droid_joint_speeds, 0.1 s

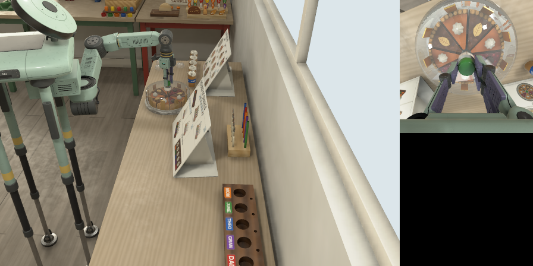R joints -83 111 81 97 68 96 -164, 651 261 139, 0 0 -100, 54 84 0, 32. Torso joints 602. Base. Camera 369 -1531 1045, 21 80 -57, 97 -24 2

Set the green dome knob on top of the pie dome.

[0.02, -0.06, 0.00, 0.01, 0.05, 0.02, 0.33, 0.81, 0.000, 0.000, 0.000, 0.00]
